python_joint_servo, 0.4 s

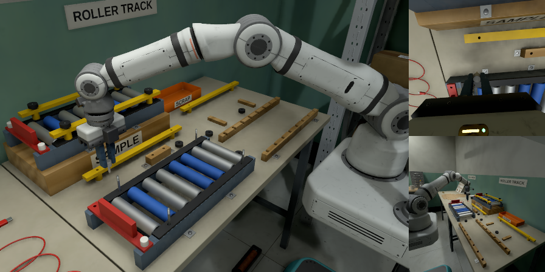R joints -43 60 51 0 69 41, 585 497 118, 0 -1 -100, 5 -100 1, 16. Torso joints 540. Base. Camera -51 850 622, 55 -65 -52, -75 -66 2
arm.servo_j([-0.759, 1.043, 0.895, -0.006, 1.207, 0.715])
arm.gripper.move(0.016)
torso.move(0.540)
base.move(0.000, 0.000, 0.000)

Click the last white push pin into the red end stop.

arm.servo_j([-0.890, 1.134, 0.722, -0.002, 1.286, 0.844])
arm.gripper.move(0.009)
base.move(0.000, 0.000, 0.001)
